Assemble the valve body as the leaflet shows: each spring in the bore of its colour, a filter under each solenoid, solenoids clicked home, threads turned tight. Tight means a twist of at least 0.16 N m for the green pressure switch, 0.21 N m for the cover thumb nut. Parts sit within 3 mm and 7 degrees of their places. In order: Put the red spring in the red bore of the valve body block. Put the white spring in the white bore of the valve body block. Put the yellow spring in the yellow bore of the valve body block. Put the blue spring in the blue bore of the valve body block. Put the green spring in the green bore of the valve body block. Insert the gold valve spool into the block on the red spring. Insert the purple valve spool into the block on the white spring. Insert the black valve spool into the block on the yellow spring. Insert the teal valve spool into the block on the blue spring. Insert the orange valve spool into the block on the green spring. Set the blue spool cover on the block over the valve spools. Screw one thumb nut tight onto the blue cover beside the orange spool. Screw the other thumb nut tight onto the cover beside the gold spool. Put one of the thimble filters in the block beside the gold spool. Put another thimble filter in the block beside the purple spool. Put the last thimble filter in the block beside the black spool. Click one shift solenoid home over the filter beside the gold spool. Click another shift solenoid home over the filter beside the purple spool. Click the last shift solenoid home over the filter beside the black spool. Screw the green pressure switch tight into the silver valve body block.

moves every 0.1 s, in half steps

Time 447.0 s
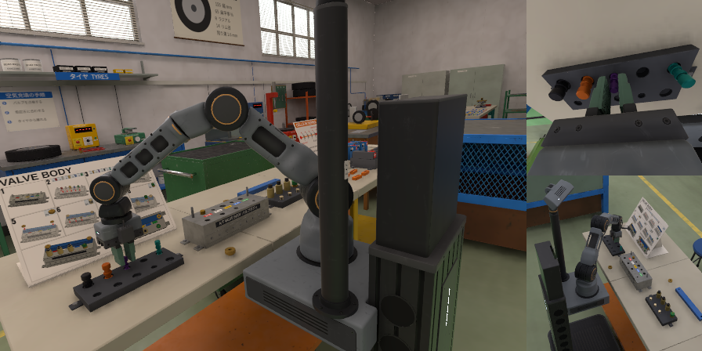C514 R408593418500600500567500575013e482502423

hold
R500498500
R500490500
R500482500
R500472500
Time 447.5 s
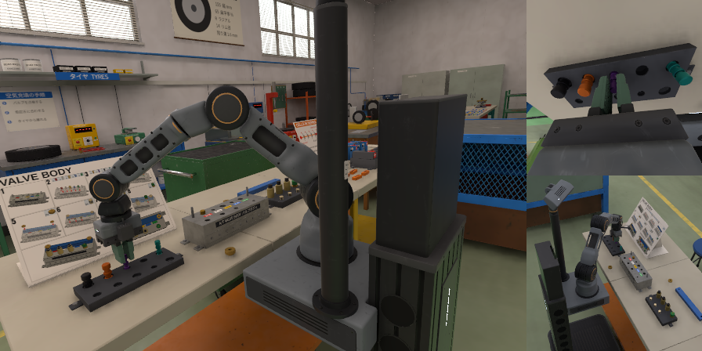C514 R408591418500600500567500575011e483501423

R502464504
R504456522
R511454545
R520460571
R528470589
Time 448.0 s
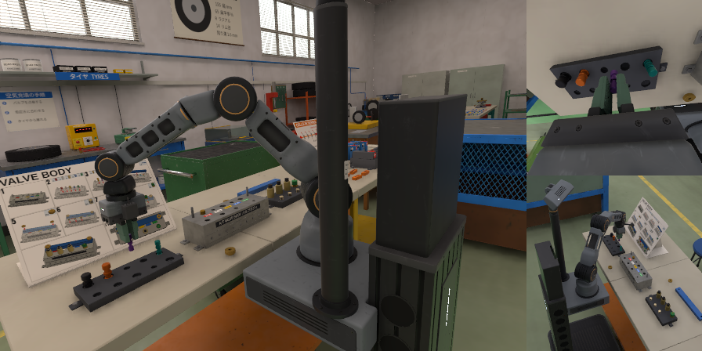C514 R410580427500600500566500575011e488496427

R537476597
R542478597
R551480593
R557480589
R566480583
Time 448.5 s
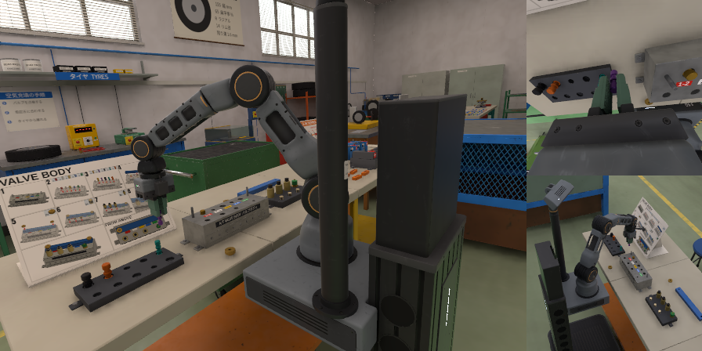C514 R423574453500600500566501575011e499490436

R571480580
R576480574
R582480568
R586486560
R585494552
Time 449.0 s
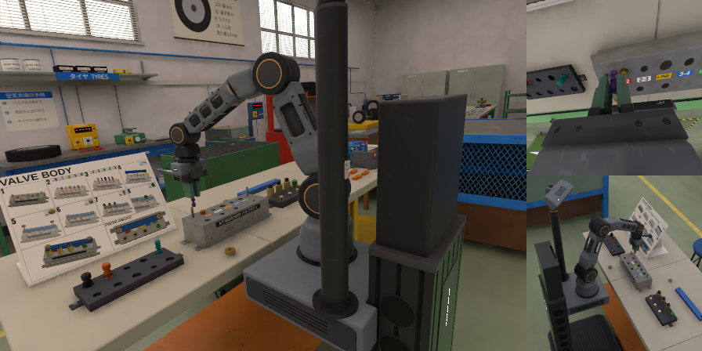C514 R444569472499600500567501575011e513483438

R570508538
R548524524
R522534512
R506538505
R500538500
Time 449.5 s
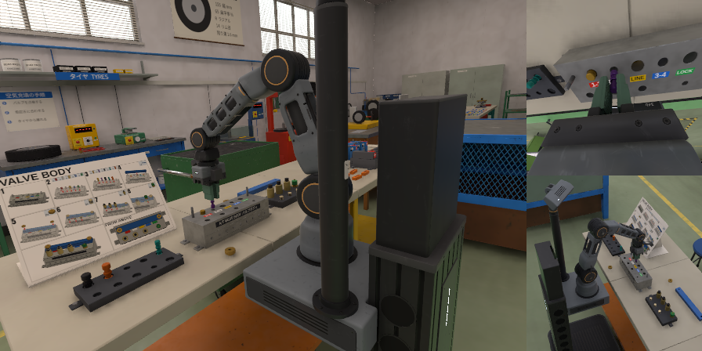C514 R455575479500600500566500575011e517482439

R500536500
R500532500
R500526500
R500514500
R500504500
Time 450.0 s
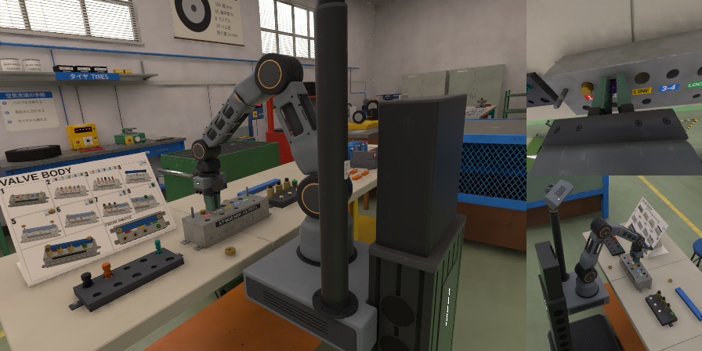C514 R455583479500600500567500575011e514484441

hold
hold
R500500500500500500510
hold
hold
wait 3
